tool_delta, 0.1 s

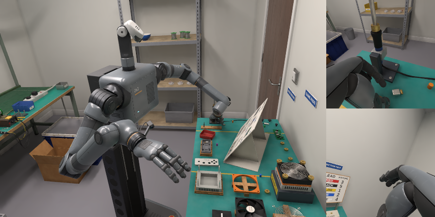R 0 469 538, 58 74 -35, 38 -62 -69, 96, tips 17 -13 122, 29 106 123, 6 107 125, -18 107 121. L 349 869 1494, 43 89 17, 57 -12 -81, 10, tips 17 -28 124, 25 -65 125, 6 -44 75, -13 -41 66. Base. Camera 910, -3 44 90, 100 8 0

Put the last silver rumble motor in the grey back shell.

R500500500i500500500m500500500r500500500 L504500505501500497499t500500500i500501500m500500500r500500500 B500500500
